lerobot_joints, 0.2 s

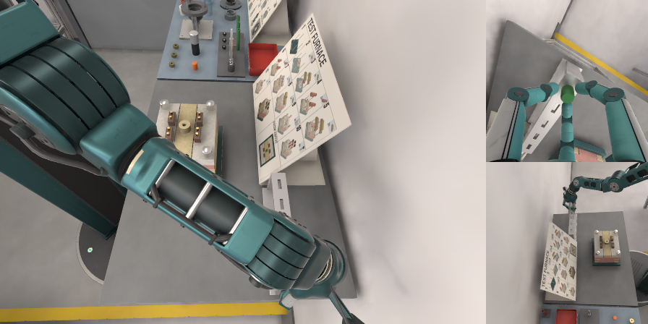R joints -5 39 39 28 -46 136, 628 82 108, 0 0 -100, -81 -58 0, 31, tips 0 -24 152, 20 12 152, -20 12 152. Torso joints 814. Base. Camera 562 -36 605, -26 47 -85, 83 56 5
{"j1.pos": -4.7, "j2.pos": 39.3, "j3.pos": 39.0, "j4.pos": 27.5, "j5.pos": -45.9, "j6.pos": 135.6, "grip.pos": 21, "thumb_x.pos": 0.0, "thumb_y.pos": -23.7, "thumb_z.pos": 152.1, "index_x.pos": 20.5, "index_y.pos": 11.8, "index_z.pos": 152.1, "middle_x.pos": -20.2, "middle_y.pos": 11.7, "middle_z.pos": 152.3, "t1.pos": 814.2, "forward.pos": 0.0, "left.pos": 0.0, "turn_left.pos": 0.0}

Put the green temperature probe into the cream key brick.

{"j1.pos": -4.7, "j2.pos": 39.4, "j3.pos": 38.6, "j4.pos": 27.7, "j5.pos": -45.6, "j6.pos": 135.3, "grip.pos": 16, "thumb_x.pos": 0.0, "thumb_y.pos": -19.8, "thumb_z.pos": 152.1, "index_x.pos": 17.6, "index_y.pos": 9.9, "index_z.pos": 152.1, "middle_x.pos": -16.3, "middle_y.pos": 9.7, "middle_z.pos": 152.3, "t1.pos": 814.1, "forward.pos": 0.1, "left.pos": 0.0, "turn_left.pos": 0.0}
